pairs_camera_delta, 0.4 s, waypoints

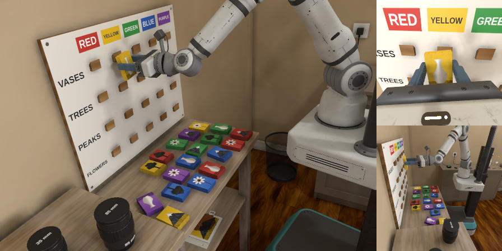R -201 -208 982, -89 -10 44, 42 -55 72, 55. Camera 1436, -9 -88 -47

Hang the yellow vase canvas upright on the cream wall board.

position x=-3 y=-27 z=-1 rotation rx=-1.2 ry=+1.1 rz=+9.9 grip=-1
